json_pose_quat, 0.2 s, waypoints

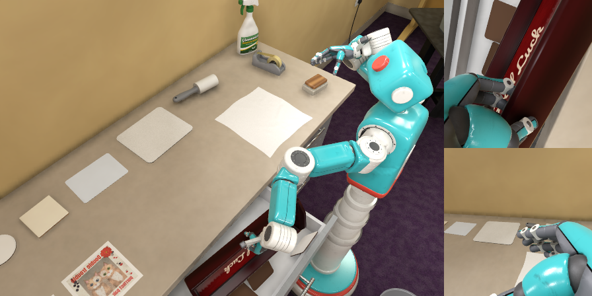R 261 62 368, 10 85 -51, 99 -12 0, 63, tips 10 -8 81, 14 69 82, 3 70 83, -8 70 80, -19 69 68. L 175 512 110, 86 -25 -45, 41 -18 89, 3, tips 10 -25 80, 18 -40 82, 2 -36 82, -9 -35 81, -18 -35 72. Camera -31 864 947, 42 -50 -76, -76 -65 0
{"right": {"position": [0.261, 0.062, 0.368], "rotation": [0.328, -0.651, -0.576, -0.369], "gripper": 0.063, "thumb": [0.010, -0.008, 0.081], "index": [0.014, 0.069, 0.082], "middle": [0.003, 0.070, 0.083], "ring": [-0.008, 0.070, 0.080], "little": [-0.019, 0.069, 0.068]}, "left": {"position": [0.175, 0.512, 0.110], "rotation": [0.409, 0.695, 0.491, 0.329], "gripper": 0.003, "thumb": [0.010, -0.025, 0.080], "index": [0.018, -0.040, 0.082], "middle": [0.002, -0.036, 0.082], "ring": [-0.009, -0.035, 0.081], "little": [-0.018, -0.035, 0.072]}}

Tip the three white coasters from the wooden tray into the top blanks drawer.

{"right": {"position": [0.261, 0.062, 0.367]}, "left": {"position": [0.177, 0.515, 0.128], "rotation": [0.323, 0.783, 0.482, 0.223], "gripper": 0.000, "thumb": [0.011, -0.054, 0.061], "index": [0.013, -0.025, 0.075], "middle": [0.004, -0.018, 0.068], "ring": [-0.007, -0.030, 0.078], "little": [-0.016, -0.033, 0.071]}}
